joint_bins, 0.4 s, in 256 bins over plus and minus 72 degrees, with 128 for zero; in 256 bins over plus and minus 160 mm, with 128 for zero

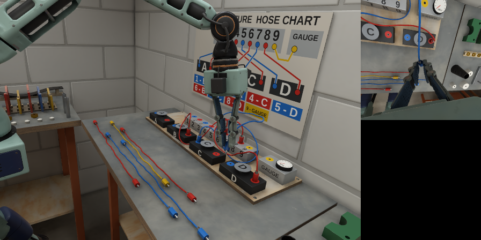R joints 7 46 -44 79 25 59 -63, 511 -370 1011, 0 -18 -98, 20 -96 18, 14. Torso joints 386. Base. Camera -4 -705 1287, 66 66 -36, 72 -69 6

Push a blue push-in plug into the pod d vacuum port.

134 116 139 148 157 102 120 1 128 128 128 128
